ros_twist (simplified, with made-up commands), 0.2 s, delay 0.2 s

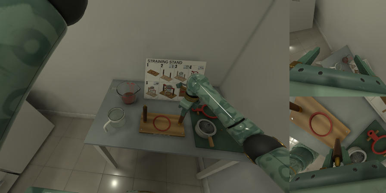R 513 -174 161, 0 0 -100, 77 -64 0, 24. L 310 455 572, 68 28 -67, 64 -67 37, 110. Base. Head 6 47. Camera 123 8 684, 68 7 -73, 10 -100 0

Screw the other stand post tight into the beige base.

right_twist: {linear: {x: 0.000, y: -0.004, z: -0.024}, angular: {x: -0.04, y: -0.04, z: 0.00}}
right_gripper: {position: 0.000}
left_twist: {linear: {x: 0.000, y: 0.000, z: 0.000}, angular: {x: 0.00, y: 0.00, z: 0.00}}
left_gripper: {position: 0.110}
cmd_vel: {linear: {x: 0.000, y: 0.000}, angular: {z: 0.00}}
head: {pan: 0.00, tilt: 0.00}
